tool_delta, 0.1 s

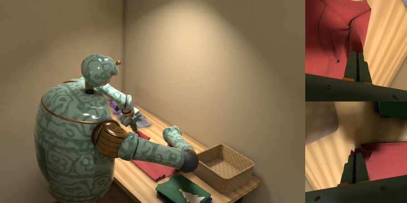R 194 991 1396, 26 94 23, -71 35 -62, 3. L -49 926 1605, 28 93 24, 72 -36 60, 2. Base. Camera 1041, 2 42 91, 100 -6 0

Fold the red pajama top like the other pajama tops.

R500508503505500500497 L499471509496500500502 B500500500
